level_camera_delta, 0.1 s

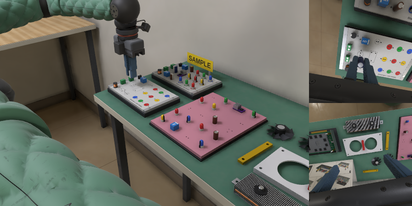R 310 212 420, 0 100 0, -68 0 74, 110. L -97 403 903, 0 100 0, 59 0 -80, 14. Base. Camera 459, -3 50 87, 100 5 0

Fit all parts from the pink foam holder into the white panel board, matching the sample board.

R500500500 L500515501500500500486 B500500500
